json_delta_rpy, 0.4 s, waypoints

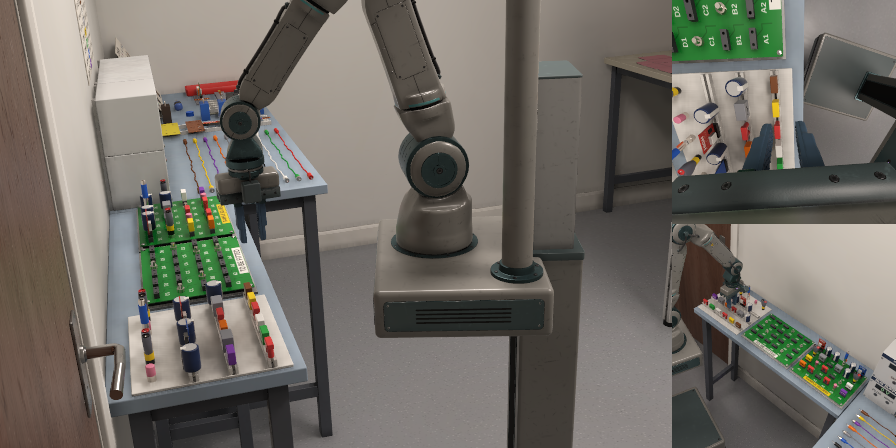R 399 56 161, 0 -1 -100, -93 -36 0, 25. Base. Camera 104 1454 725, 9 -93 -36, -100 -7 -6

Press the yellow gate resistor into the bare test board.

{"arm": {"position": {"x": 12.3, "y": 19.4, "z": -88.3}, "rotation": {"roll": 0.4, "pitch": -0.2, "yaw": -2.2}}}
